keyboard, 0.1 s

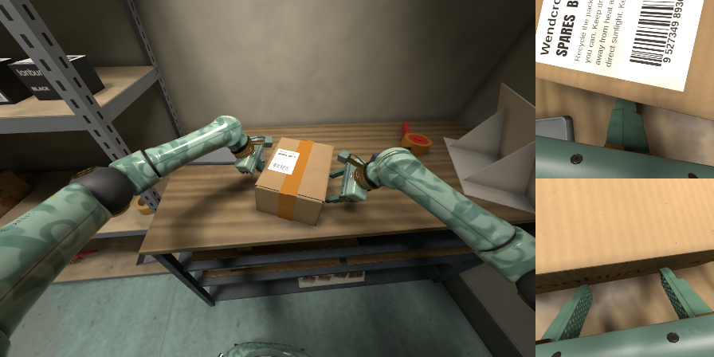R 204 429 388, -39 80 45, 32 -34 88, 80. L -11 428 466, 46 87 18, -31 35 -88, 0. Base. Head 3 45. Camera 498, 0 71 71, 100 0 0

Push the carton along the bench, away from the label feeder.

R> a1 L> d1
